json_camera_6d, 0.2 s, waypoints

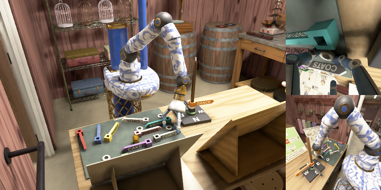R 156 173 1152, -21 98 3, 93 21 -31, 70, tips 0 -41 146, 1 5 143, -73 42 146. Base. Camera 731, -4 -88 -48
{"arm": {"position": [0.156, 0.173, 1.152], "rotation": [0.310, 0.039, 0.950, 0.927, 0.210, -0.311], "gripper": 0.070, "thumb": [0.000, -0.041, 0.146], "index": [0.001, 0.005, 0.143], "middle": [-0.073, 0.042, 0.146]}, "base": [0.000, 0.000, 0.000]}

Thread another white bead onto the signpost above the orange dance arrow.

{"arm": {"position": [0.157, 0.174, 1.152], "rotation": [0.311, 0.039, 0.950, 0.927, 0.208, -0.312], "gripper": 0.056, "thumb": [0.000, -0.034, 0.145], "index": [0.002, -0.003, 0.143], "middle": [-0.073, 0.042, 0.145]}, "base": [0.000, 0.000, 0.000]}
